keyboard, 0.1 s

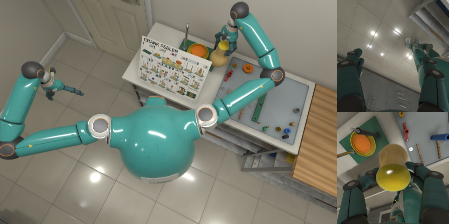R 289 829 616, -1 100 0, 65 0 -76, 53, tips 0 -35 145, 12 35 147, -12 35 146. L -510 854 358, 0 100 0, 100 0 10, 126, tips 0 75 145, 12 -74 147, -12 -74 147. Base. Camera 1131, 0 95 30, 100 0 0

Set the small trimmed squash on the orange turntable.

R> a14 f5 w18 q3 x14
